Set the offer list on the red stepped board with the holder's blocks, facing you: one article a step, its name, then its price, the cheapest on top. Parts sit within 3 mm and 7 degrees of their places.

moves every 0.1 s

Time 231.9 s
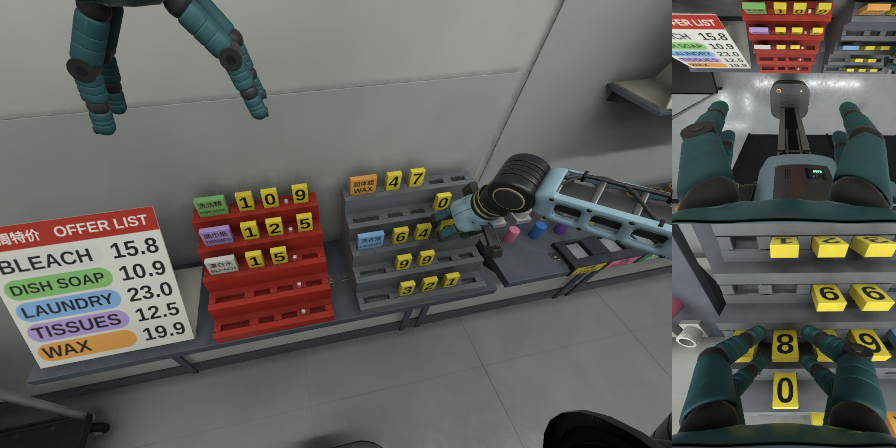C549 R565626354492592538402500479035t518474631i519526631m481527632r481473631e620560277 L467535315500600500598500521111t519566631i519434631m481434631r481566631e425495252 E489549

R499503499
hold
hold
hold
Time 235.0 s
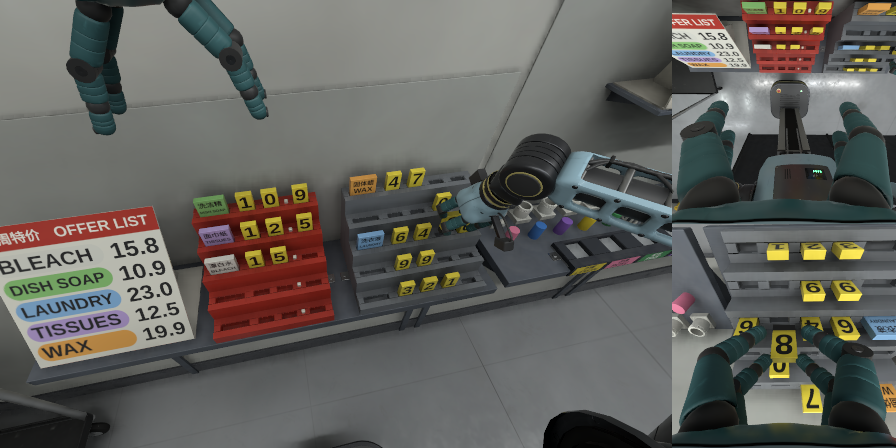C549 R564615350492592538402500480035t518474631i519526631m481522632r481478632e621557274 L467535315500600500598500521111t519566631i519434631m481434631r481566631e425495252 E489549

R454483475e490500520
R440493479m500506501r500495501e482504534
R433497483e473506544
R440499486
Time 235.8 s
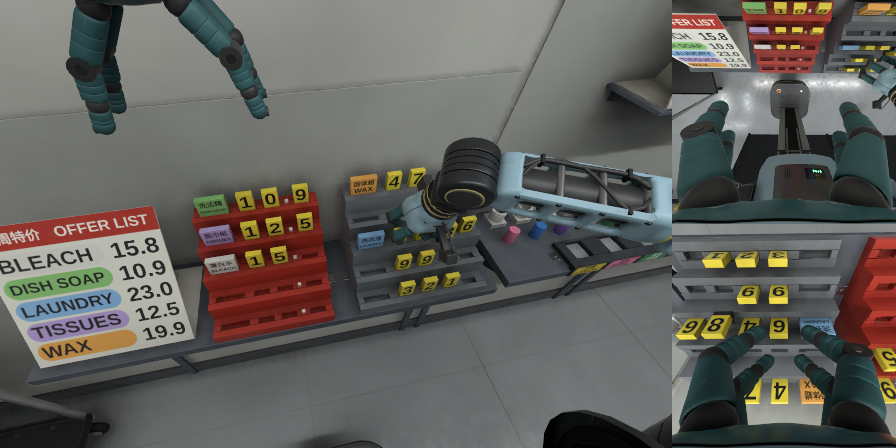C549 R538611341492592538402500480035t518474631i519526631m481520631r481481631e612559289 L467535315500600500598500521111t519566631i519434631m481434631r481566631e425495252 E489549

hold
hold
R503499500t500497500i500503500m500509501r500491500
R509498502
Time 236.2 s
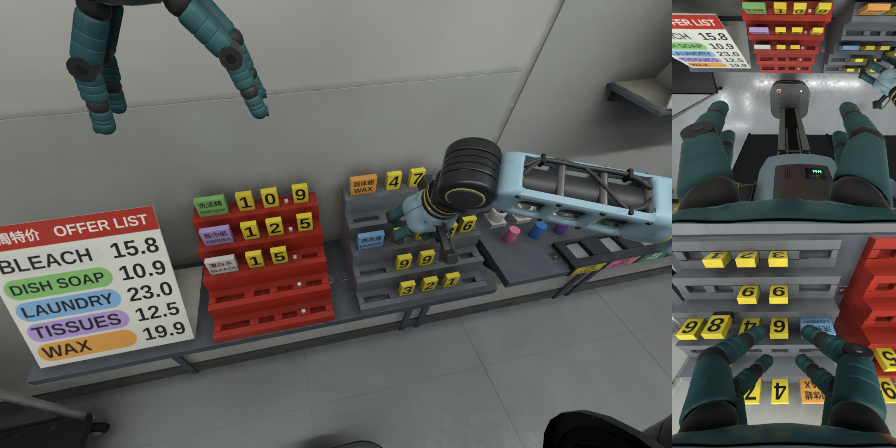C549 R538611341492592538402500480038t518473631i519527631m481523631r481477631e612559288 L467535315500600500598500521111t519566631i519434631m481434631r481566631e425495252 E489549

R520498505
R531499508
R542501512501499499500
R548504514
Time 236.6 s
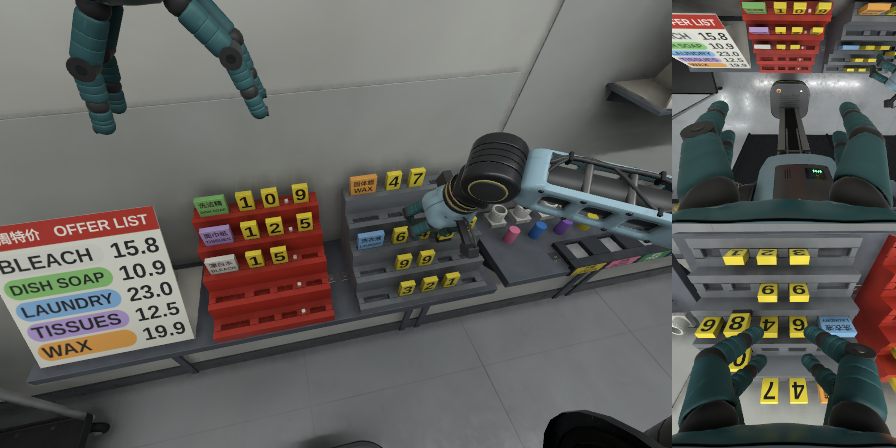C549 R548611344492592538402500479041t518471631i519528631m481528632r481472631e616558283 L467535315500600500598500521111t519566631i519434631m481434631r481566631e425495252 E489549

R547507514
R542511512500499499500
R533514509
R524515506
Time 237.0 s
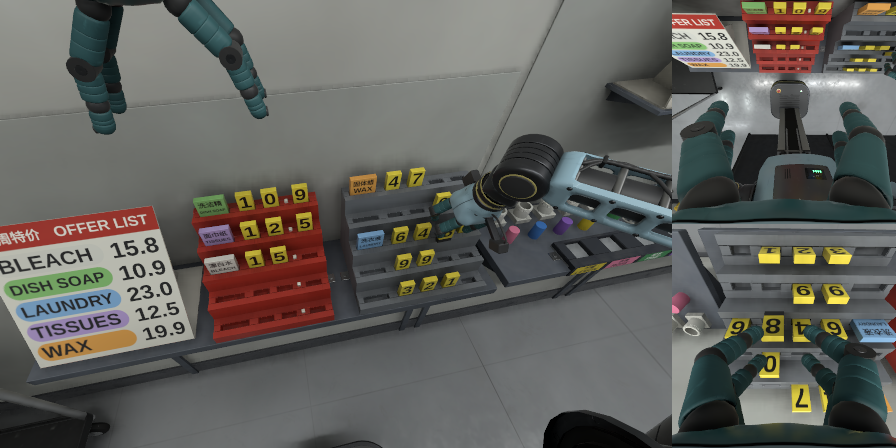C549 R561615349492592538402500478041t518471631i519528631m481528632r481472631e621557275 L467535315500600500598500521111t519566631i519434631m481434631r481566631e425495253 E489549

R515513504
R508511501
R503506500501500500500
R500503499
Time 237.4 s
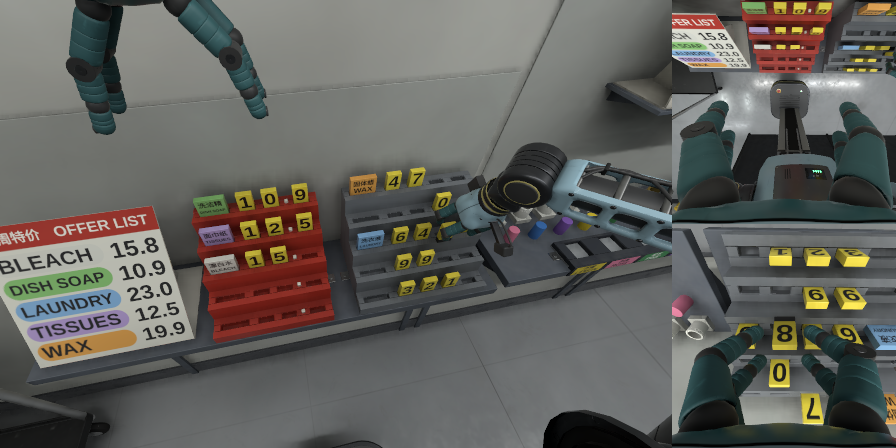C549 R564618349492592538402501478041t518471631i519528631m481528632r481472631e621557274 L467535315500600500598500521111t519566631i519434631m481434631r481566631e425495252 E489549

hold
hold
hold
R499504498
R499508498
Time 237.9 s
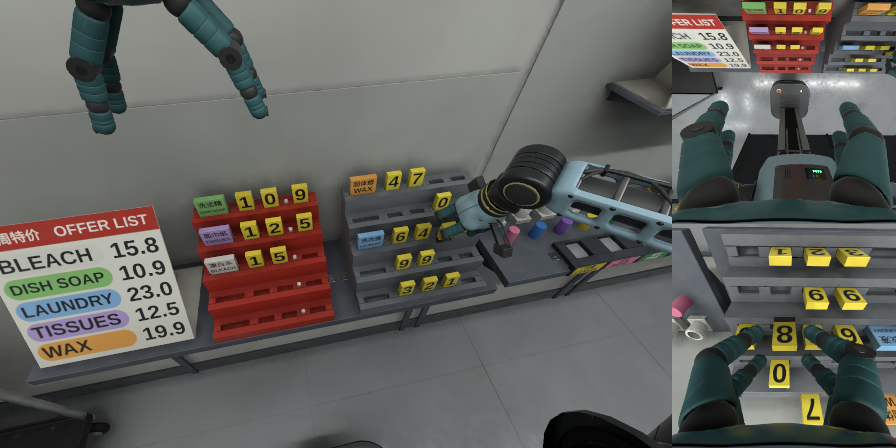C549 R564618350492592539402501478041t518471631i519528631m481528632r481472631e621557274 L467535315500600500598500521111t519566631i519434631m481434631r481566631e425495252 E489549

R499512498499500501500
R499513499
R499511499
R499508499
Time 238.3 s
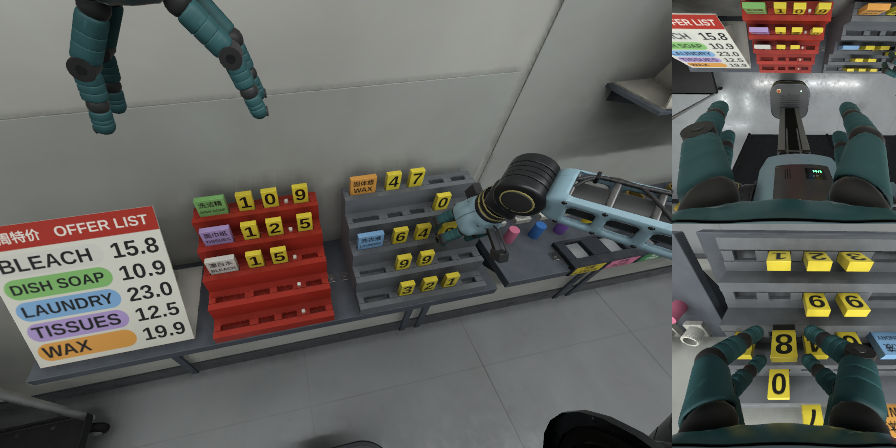C549 R564623349491592538402500478041t518471631i519528631m481528632r481472631e621558274 L467535315500600500598500521111t519566631i519434631m481434631r481566631e425495252 E489549

hold
hold
R499500499
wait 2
Rm500491500r500509500
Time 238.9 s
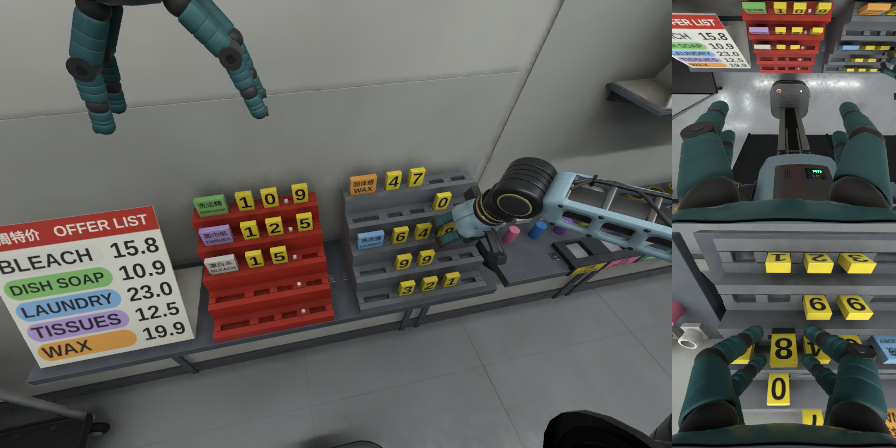C549 R564624349491592538402500478041t518471631i519528631m481528632r481472631e621559274 L467535315500600500598500521111t519566631i519434631m481434631r481566631e425495252 E489549

hold
hold
Rm500496499
Rm500493498r500506499
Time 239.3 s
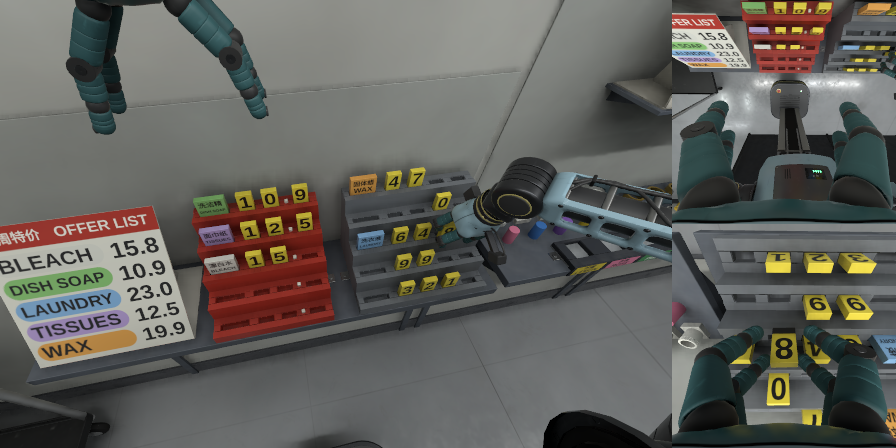C549 R564624349491592538402500478041t518471631i519528631m481523632r481477632e621559274 L467535315500600500598500521111t519566631i519434631m481434631r481566631e425495252 E489549

Rm500491497r500509499
Rm500489497r500511498
Rm500487496r500512497
Rm500486496r500514496
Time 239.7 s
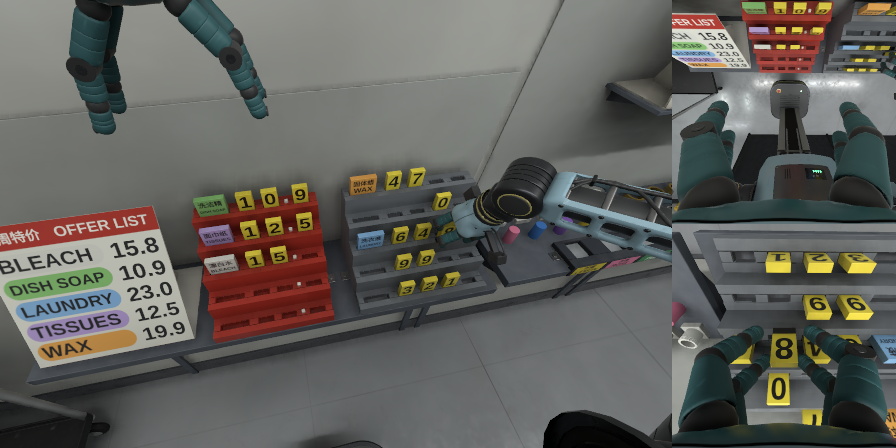C549 R564624349491592538402500478041t518471631i519528631m481522631r481478632e621559274 L467535315500600500598500521111t519566631i519434631m481434631r481566631e425495252 E489549

hold
hold
R499494498501501500500
R499488497501502500500
R499476494
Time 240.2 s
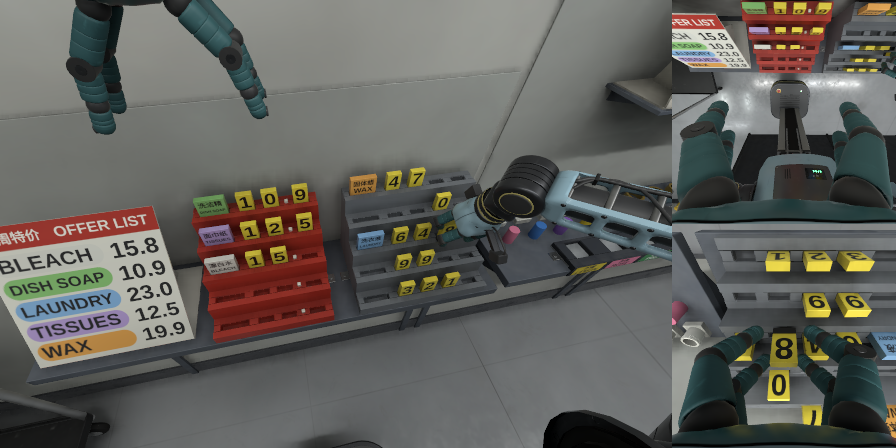C549 R564622349491592538402500479041t518471631i519528631m481521631r481478632e621558274 L467535315500600500598500521111t519566631i519434631m481434631r481566631e425495252 E489549

R496469490
R481470487
R465478485
R447487484
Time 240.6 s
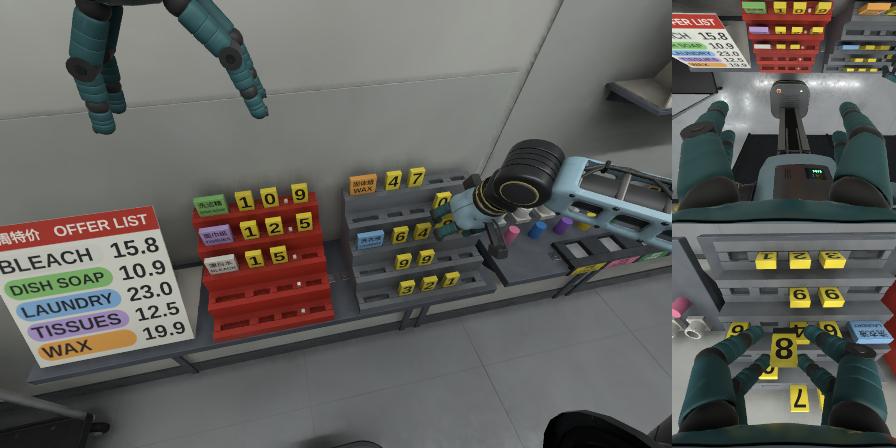C549 R558614345492592539402500480041t518471631i519528631m481521631r481478632e621557274 L467535315500600500598500521111t519566631i519434631m481434631r481566631e425495253 E489549

R436493484e477506541
R430496484
R428497484
R427498483
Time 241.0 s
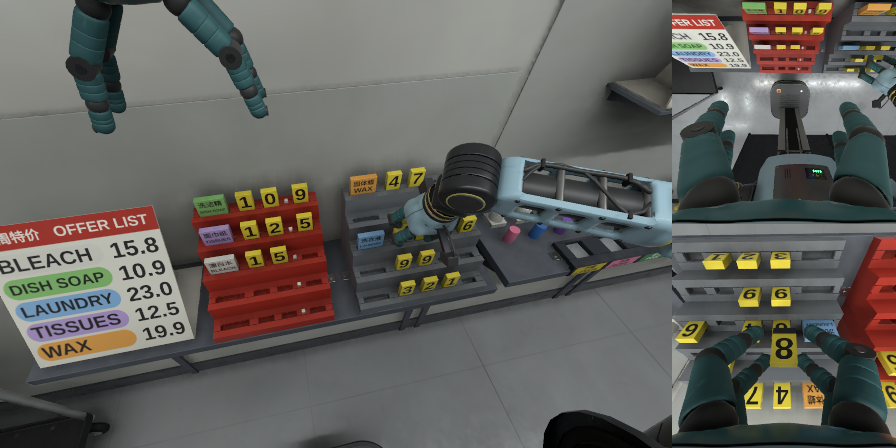C549 R536612341492592539402500480041t518471631i519528631m481521631r481478632e613559288 L467535315500600500598500521111t519566631i519434631m481434631r481566631e425495252 E489549

R427497483500500500500
R427498483
R427498484e438505542
R427498484
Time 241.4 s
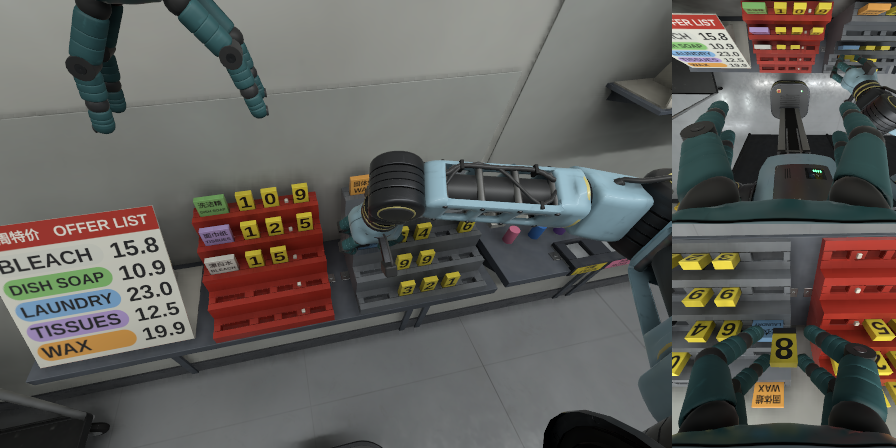C549 R513612336493592538402501480041t518471631i519528631m481521631r481478632e595563303 L467534315500600500598500521111t519566631i519434631m481434631r481566631e425495252 E489549

R428499486
R435505493
R444512502
R461520510
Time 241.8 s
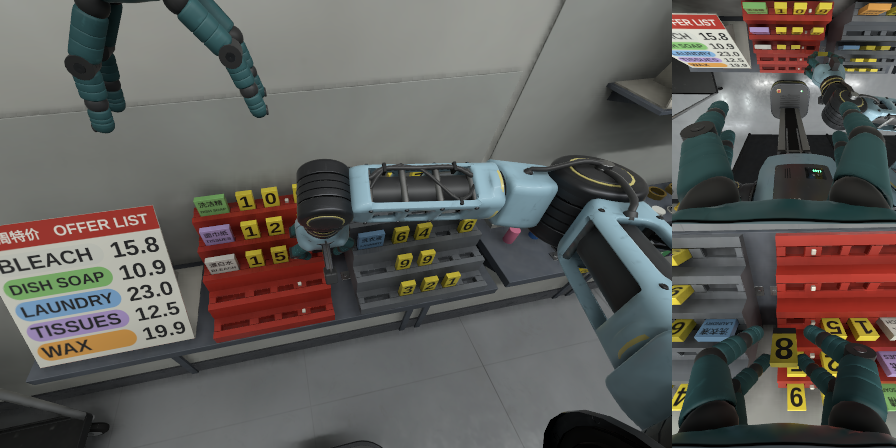C549 R493614334493592538402501480041t518471631i519528631m481521631r481478632e575564312 L467534315500600500598500521111t519566631i519434631m481434631r481566631e426495252 E489549

R476525513
R489524511
R497519507
R500511503
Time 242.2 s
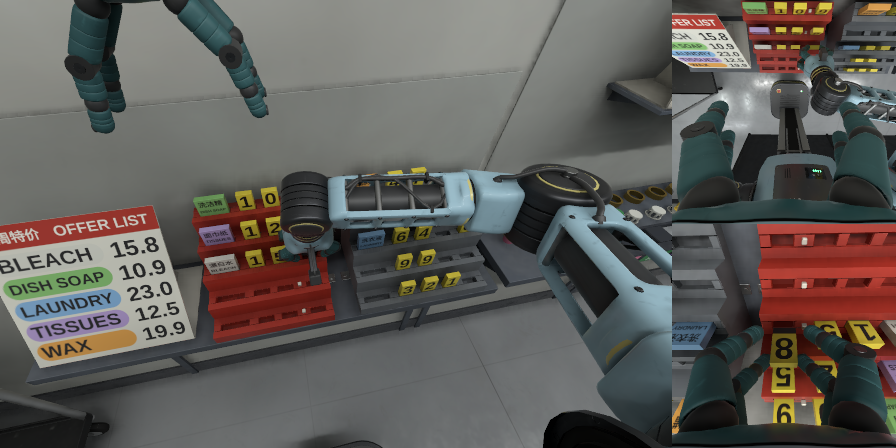C549 R488621338493592538402500480041t518471631i519528631m481521631r481478632e568567312 L467534315500600500598500521111t519566631i519434631m481434631r481566631e426495252 E489549

hold
hold
hold
hold
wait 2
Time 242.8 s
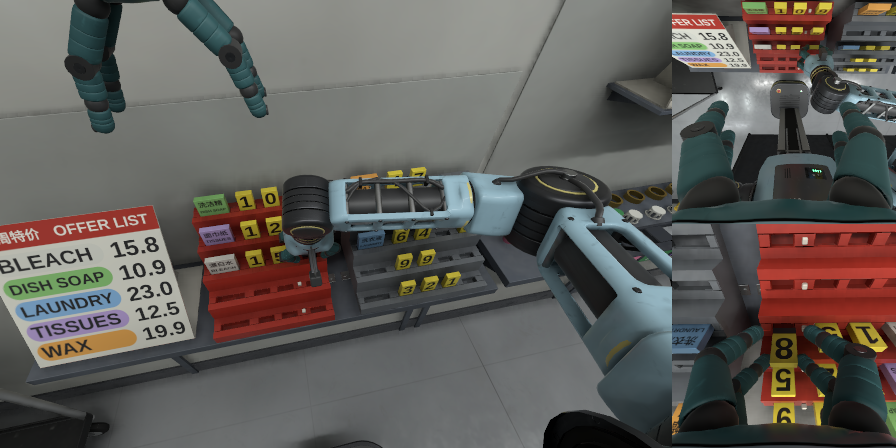C549 R488622338492592538402500480041t518471631i519528631m481521631r481478632e569568312 L467534315500600500598500521111t519566631i519434631m481434631r481566631e426495252 E489549

R501500499
R502500500
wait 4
R500500499
R500501499
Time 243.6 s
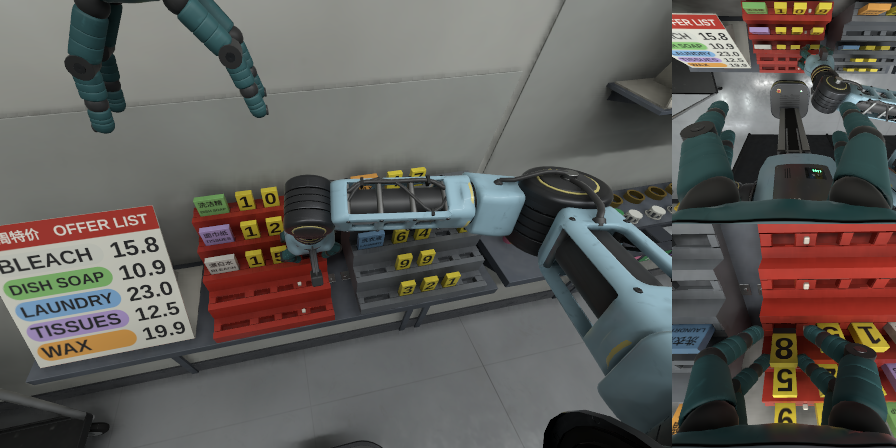C549 R489622338492592538402500480041t518471631i519528631m481521631r481478632e569568312 L467534315500600500598500521111t519566631i519434631m481434631r481566631e426495252 E489549

R500503499
R500505499
R500506499
R500507499
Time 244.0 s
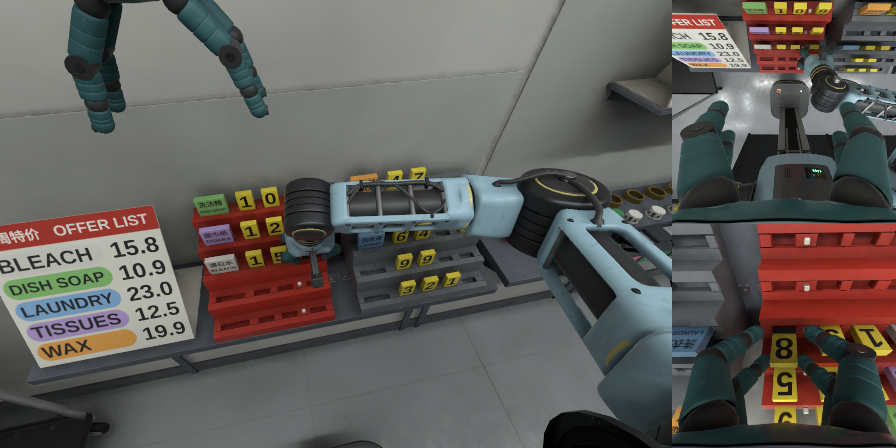C549 R489624338492592538402500480041t518471631i519528631m481521631r481478632e569569312 L467534315500600500598500521111t519566631i519434631m481434631r481566631e426495252 E489549

R500507498
R500507498
R500507499
R500507499
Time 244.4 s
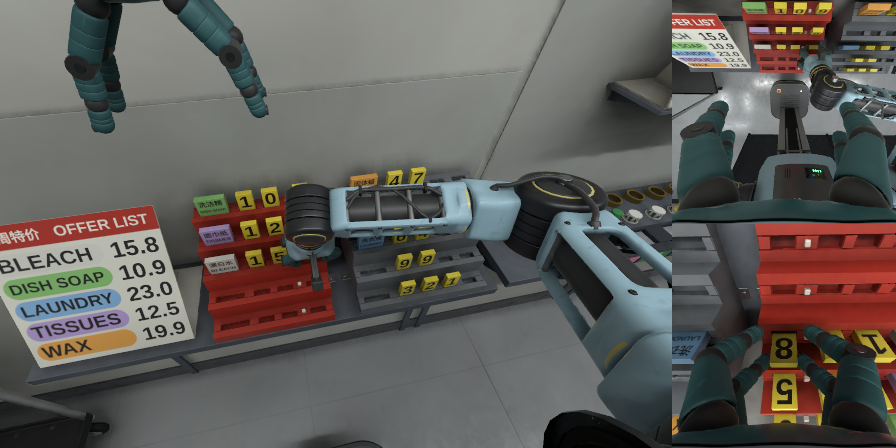C549 R489626338492592538402500480041t518471631i519528631m481521631r481478632e569570312 L467534315500600500598500521111t519566631i519434631m481434631r481566631e426495252 E489549

hold
hold
hold
hold
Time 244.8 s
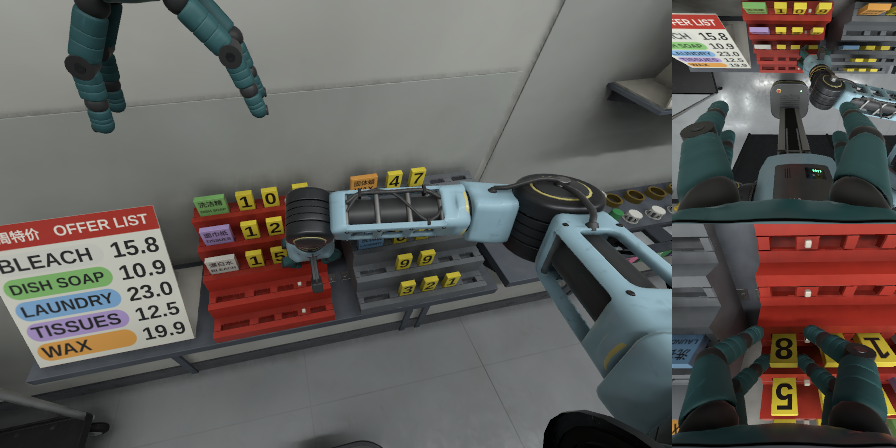C549 R489627338492592538402500480041t518471631i519528631m481521631r481478632e569571311 L467534315500600500598500521111t519566631i519434631m481434631r481566631e426495252 E489549

hold
Rm500506500r500494500
Rm500510500r500490500
hold
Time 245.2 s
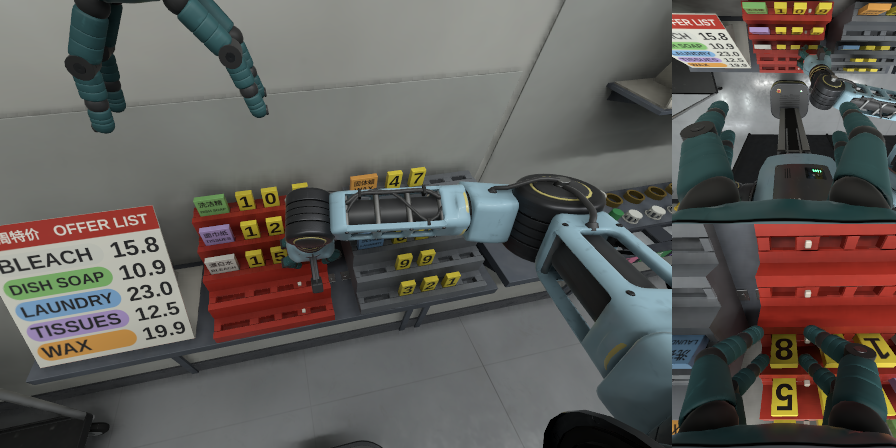C549 R489627338492592538402500480041t518471631i519528631m481527632r481473632e569571311 L467534315500600500598500521111t519566631i519434631m481434631r481566631e426495252 E489549

hold
Rm500500499r500500499
Rm500497500r500503499
hold
hold
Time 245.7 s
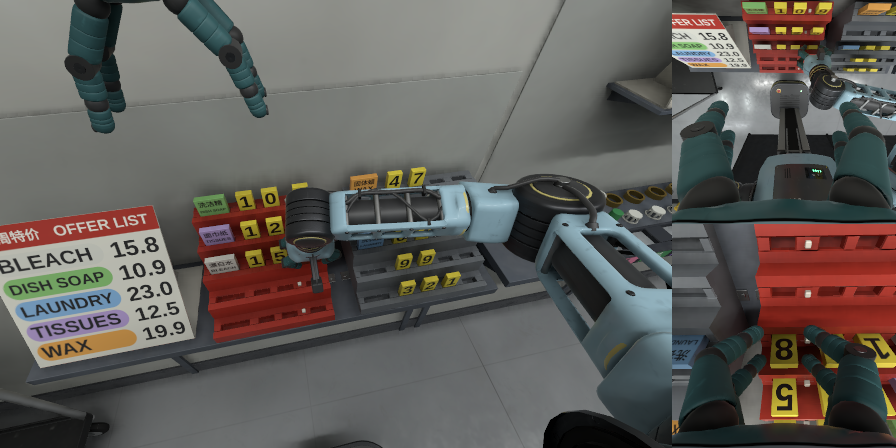C549 R489627338492592538402500480041t518471631i519528631m481528631r481472631e569571311 L467534315500600500598500521111t519566631i519434631m481434631r481566631e426495252 E489549

hold
R501493499t500495500i500506500m500507500r500494500
R502485498t500489500i500511500m500512500r500488500
R506472496r500489500
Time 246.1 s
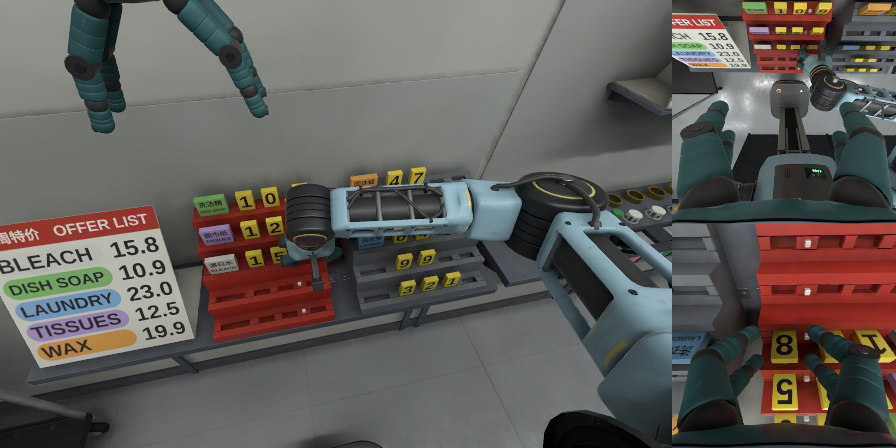C549 R489625338492592538402500480054t518465631i519534631m481534632r481466631e569570311 L467534315500600500598500521111t519566631i519434631m481434631r481566631e426495252 E489549

R512463497
R523459508e522480499
R533459522e528478497
R540461534e533479494
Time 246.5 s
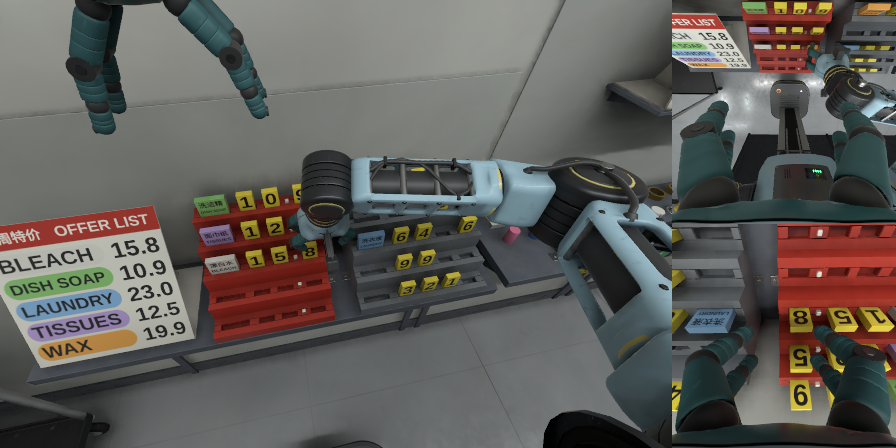C549 R496613342492592538402500480062t518461631i519539631m481539631r481461631e575565312 L467535315500600500598500521111t519566631i519434631m481434631r481566631e426495252 E489549

R542463539e531480493
R543465540
R541466540
R538470537
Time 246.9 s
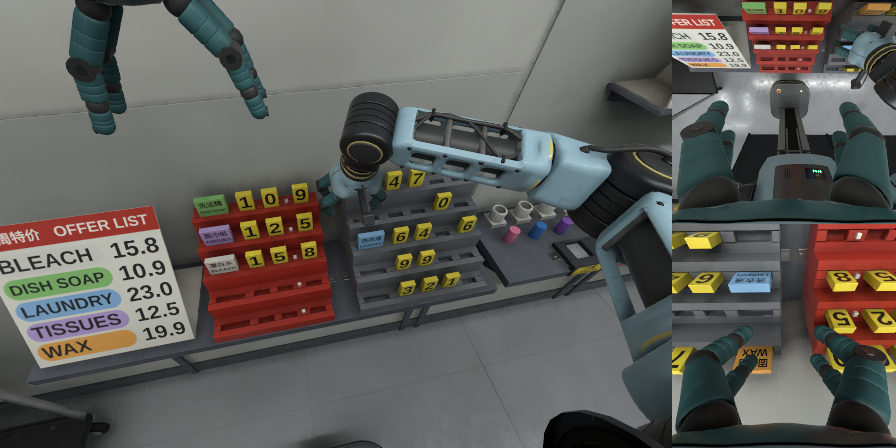C549 R509602355492592538402500480062t518461631i519539631m481539631r481461631e585559309 L467535315500600500598500521111t519566631i519434631m481434631r481566631e425495252 E489549

R533475534
R525491529
R516505525
R508516517
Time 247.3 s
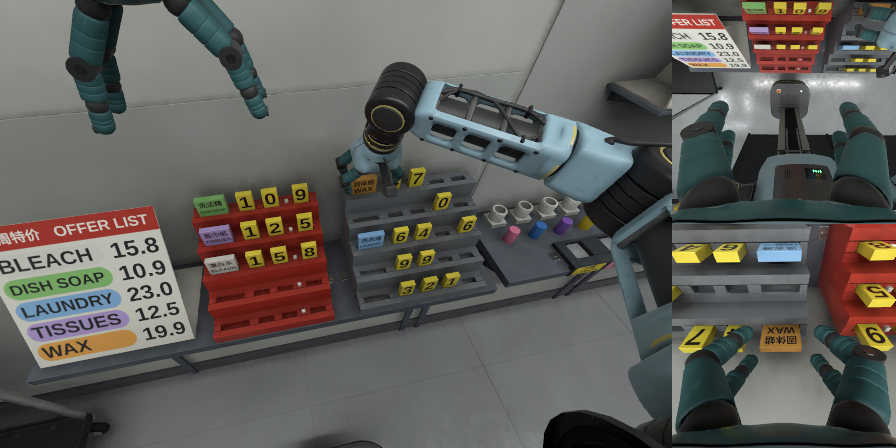C549 R517599365492592538402500480062t518461631i519539631m481539631r481461631e588557307 L467535315500600500598500521111t519566631i519434631m481434631r481566631e425495252 E489549

R503519509
R500517503
R500512500
hold
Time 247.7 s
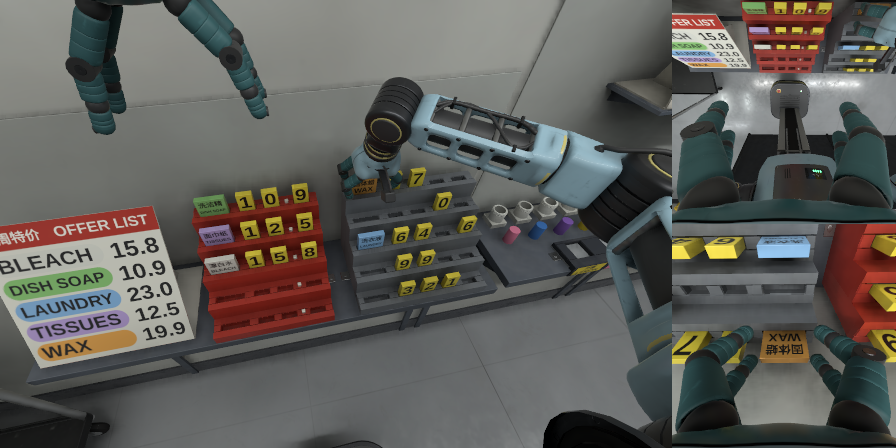C549 R518604366492592538402500480062t518461631i519539631m481539631r481461631e588559307 L467535315500600500598500521111t519566631i519434631m481434631r481566631e425495252 E489549

hold
R499501499
R499500499
hold
hold
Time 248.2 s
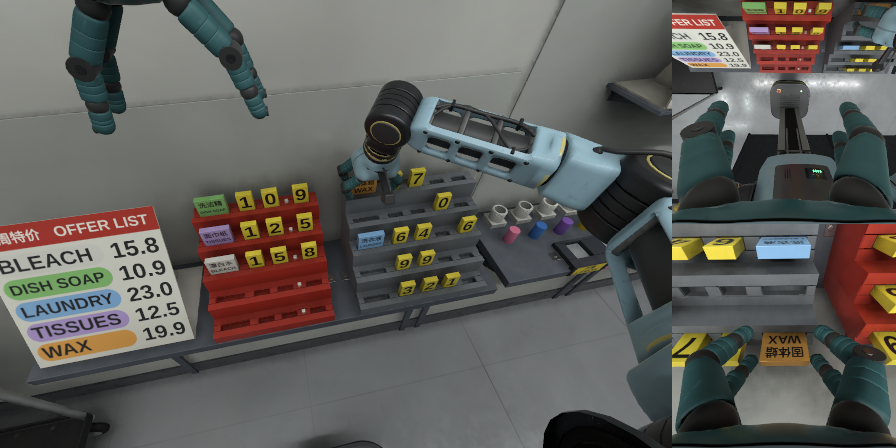C549 R518605366492592538402500480062t518461631i519539631m481539631r481461631e588560307 L467535315500600500598500521111t519566631i519434631m481434631r481566631e425495252 E489549

hold
hold
R499499498
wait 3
Rm500494500r500506500
hold
Rr500506500
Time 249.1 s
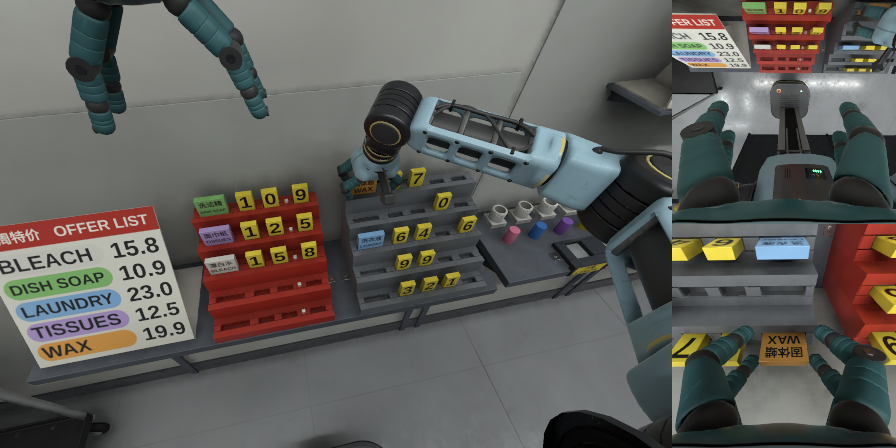C549 R517605366492592538402500480062t518461631i519539631m481536631r481464631e588560307 L467535315500600500598500521111t519566631i519434631m481434631r481566631e425495252 E489549

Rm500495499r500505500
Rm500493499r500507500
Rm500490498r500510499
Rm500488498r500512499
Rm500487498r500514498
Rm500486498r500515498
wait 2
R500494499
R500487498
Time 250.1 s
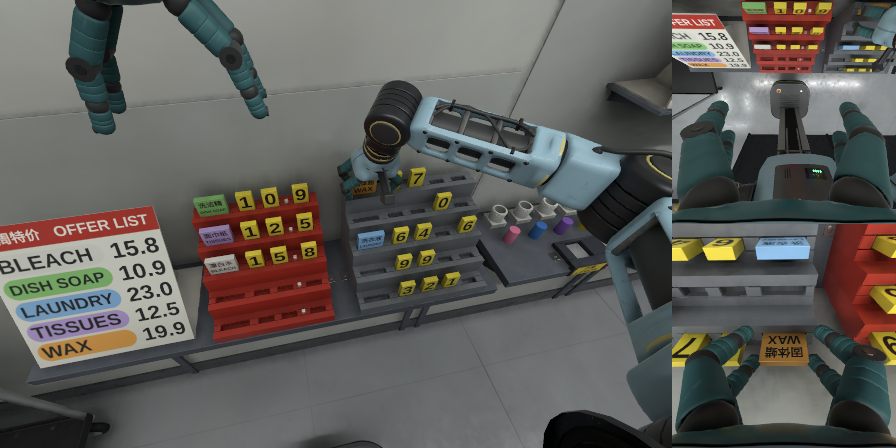C549 R517605366492592538402500480062t518461631i519539631m481534631r481465631e588560307 L467535315500600500598500521111t519566631i519434631m481434631r481566631e425495252 E489549

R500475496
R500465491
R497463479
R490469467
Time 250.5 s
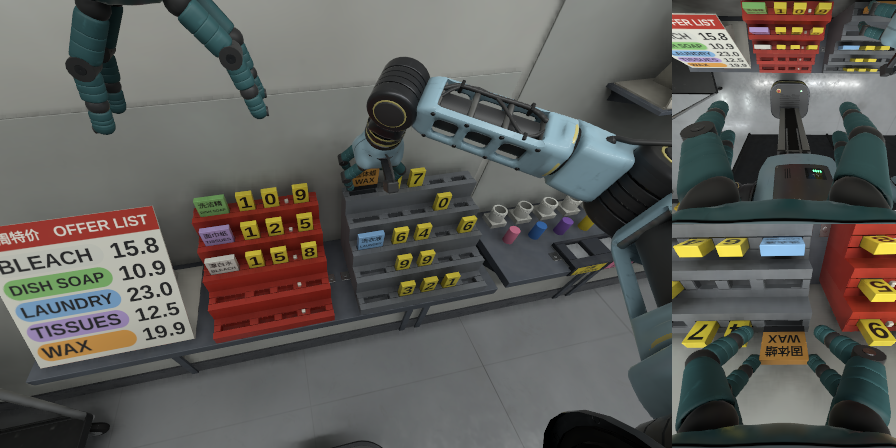C549 R517596364492592538402500480062t518461631i519539631m481534631r481465631e589557307 L467535315500600500598500521111t519566631i519434631m481434631r481566631e425495252 E489549

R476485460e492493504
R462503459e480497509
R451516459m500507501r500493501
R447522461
